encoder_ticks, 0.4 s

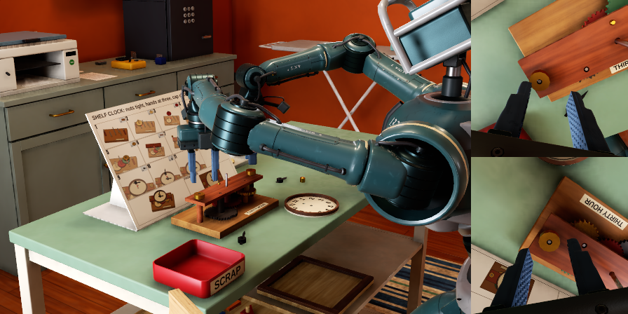R joints 117 21 -116 80 -62 80 14, 519 -102 126, -1 0 -100, -60 80 0, 39. L joints 105 20 -97 71 104 -93 2, 542 96 133, -1 0 -100, -75 -66 1, 39. Torso joints 256. Base. Camera -147 1251 604, 44 -84 -30, -89 -46 0
3377,2283,727,2955,1343,2963,2210,39,3240,2273,940,2858,3233,993,2073,39,256,0,0,2048

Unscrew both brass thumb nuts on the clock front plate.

3376,2282,727,2954,1342,2962,2211,39,3228,2279,941,2845,3218,998,1998,39,256,0,0,2048
